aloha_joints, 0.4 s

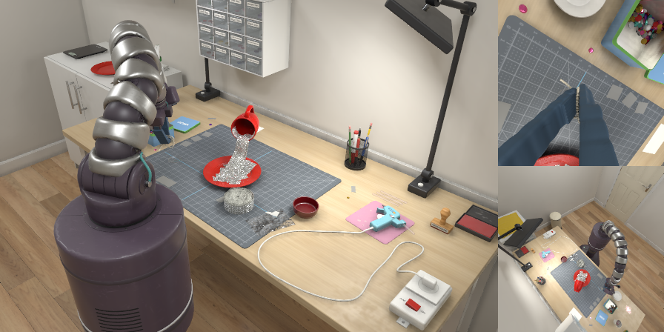R joints 20 20 -20 16 21 12 96, 709 22 825, 26 -2 -96, 96 -6 26, 1. Torso joints 207. Camera -802 -296 1665, 84 0 -54, -1 -100 -1
[0.344, 0.353, -0.342, 0.283, 0.365, 0.208, 1.676, 0.01, 0.207]

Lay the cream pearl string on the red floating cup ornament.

[0.299, 0.321, -0.261, 0.351, 0.491, 0.161, 1.120, 0.00, 0.208]
